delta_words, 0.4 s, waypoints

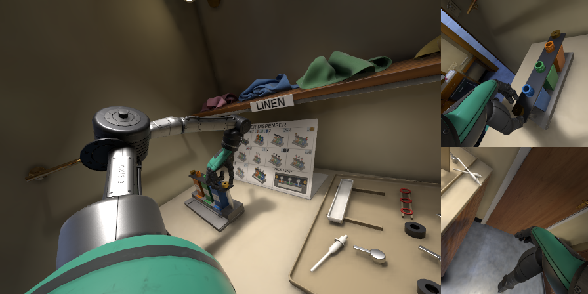R 371 344 -166, 0 100 0, 91 0 41, 96, tips 15 -12 123, 21 106 124, 4 106 125, -13 107 122, -28 104 102. L -70 289 544, 0 100 0, 100 0 9, 35, tips 15 -22 124, 24 -72 125, 6 -72 125, -9 -40 66, -21 -39 60. Base. Head 67 9. Camera 437, -8 27 96, 96 27 0

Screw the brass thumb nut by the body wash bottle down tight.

R up 1 tipaway 0 L right 2 down 1 ccw 34 close 9t499500500i500509500m500507500r500500500l499499499 B500500500 E500500
